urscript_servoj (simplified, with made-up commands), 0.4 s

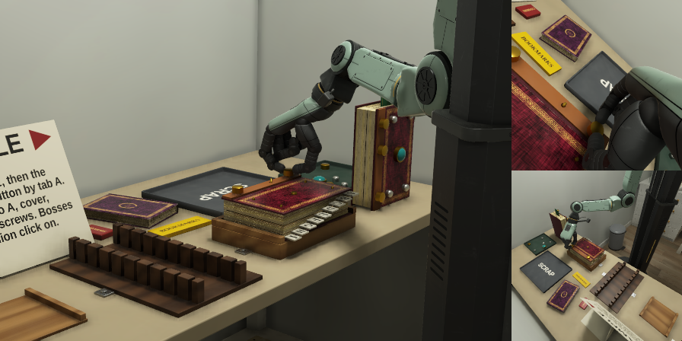R joints -9 3 92 25 -67 -45, 538 171 91, -1 0 -100, 64 77 -1, 6, tips 21 38 128, 24 72 130, 8 54 76, -14 51 68. Torso joints 823. Base. Camera -1068 545 535, 95 -18 -26, -18 -98 1
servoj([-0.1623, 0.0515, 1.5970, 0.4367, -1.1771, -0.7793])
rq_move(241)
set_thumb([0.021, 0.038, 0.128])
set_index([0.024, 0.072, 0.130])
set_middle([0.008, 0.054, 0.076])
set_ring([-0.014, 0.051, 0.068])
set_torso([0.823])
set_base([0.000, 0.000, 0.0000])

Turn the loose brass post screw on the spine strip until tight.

servoj([-0.2745, -0.0288, 1.6831, 0.1123, -1.0247, -0.1804])
rq_move(255)
set_thumb([0.023, 0.046, 0.125])
set_index([0.025, 0.065, 0.127])
set_base([0.000, 0.000, 0.0001])
